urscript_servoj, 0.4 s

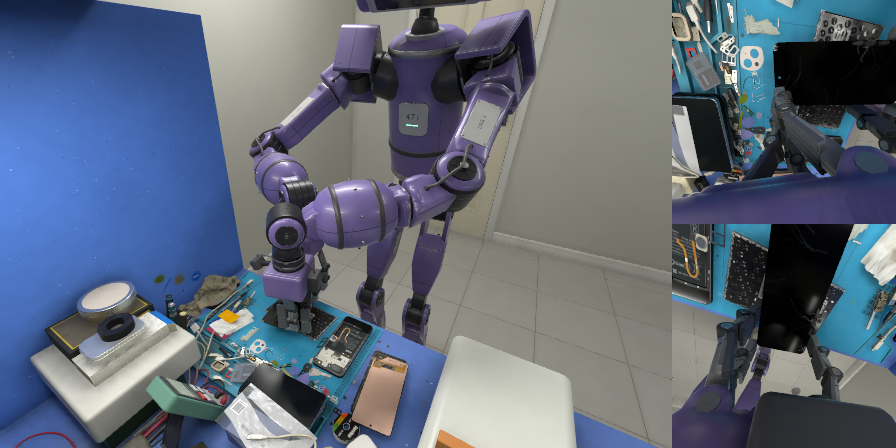R joints 51 41 -51 99 -127 90 -130, 484 -103 56, 0 1 -100, 12 -99 -1, 75. L joints 71 16 -54 57 -125 84 -24, 605 -40 56, -1 -1 -100, -95 -31 1, 0. Torso joints 515. Camera 980 297 563, -76 -46 -46, -52 85 0
servoj([0.8965, 0.7158, -0.8818, 1.7270, -2.2177, 1.5674, -2.2662]) # right
rq_move(106) # right
servoj([1.2479, 0.2846, -0.9468, 0.9895, -2.1877, 1.4685, -0.4124]) # left
rq_move(255) # left
set_torso([0.515])

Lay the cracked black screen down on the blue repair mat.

servoj([0.8794, 0.6940, -0.9135, 1.6675, -2.2499, 1.5058, -2.2860]) # right
rq_move(124) # right
servoj([1.2345, 0.2502, -0.9671, 0.9038, -2.1978, 1.4016, -0.4460]) # left
